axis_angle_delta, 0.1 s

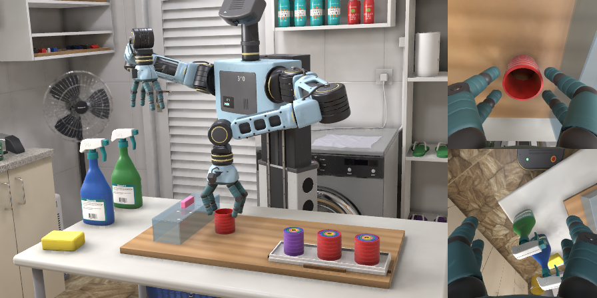R 373 -171 1168, 0 0 -100, 0 100 0, 112, tips 19 -66 131, 19 66 131, -19 66 131, -19 -66 131. L 415 292 912, 0 0 -100, 50 -86 0, 57, tips 19 36 131, 19 -37 131, -19 -38 131, -19 37 131. Base. Camera 1339 1514 1414, -59 -78 -21, -79 61 -4

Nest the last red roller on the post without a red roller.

right position: 0.0 0.0 0.0
left position: 0.0 0.0 -1.0; rotation: 0.41 -0.90 -0.15 0.2; gripper: 4.8; thumb: 0.0 -0.5 0.0; index: 0.0 0.5 0.0; middle: 0.0 0.5 0.0; ring: 0.0 -0.5 0.0
